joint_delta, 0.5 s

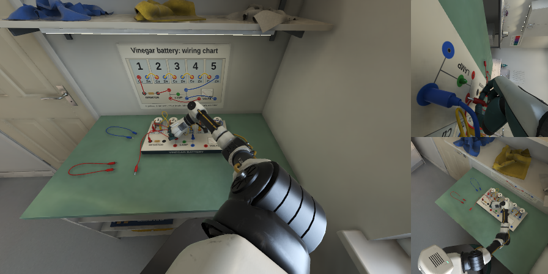R joints 27 42 72 91 -78 -129, 555 -402 907, 73 13 -67, -17 98 0, 1, tips 18 36 106, 18 58 107, 7 45 63, -10 43 56, -22 42 51. Torso joints 380. Base. Head -52 45. Camera 51 -70 1483, 42 -55 -72, -79 -62 1

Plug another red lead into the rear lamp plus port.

R479517517520509502499t501507497i501494497m500499501r500500500l501500500 B500500500 E499500
